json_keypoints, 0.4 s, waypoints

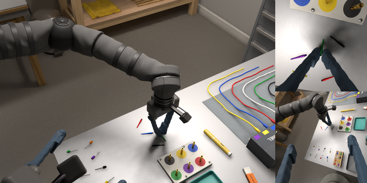R 419 -85 375, 44 69 -57, 66 -69 -31, 124. L 654 204 22, 0 0 -100, -94 -35 0, 4. Camera 453 -341 798, 15 69 -71, 98 -21 0
{"right": {"points": [365.6, -167.4, 444.1, 371.7, -35.5, 397.8, 466.4, -134.3, 352.8]}, "left": {"points": [654.0, 204.4, 142.2, 643.2, 199.8, 22.2, 665.6, 208.3, 22.2]}}

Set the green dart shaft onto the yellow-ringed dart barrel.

{"left": {"points": [655.1, 204.7, 131.3, 641.9, 199.8, 11.4, 667.1, 209.5, 11.2]}}
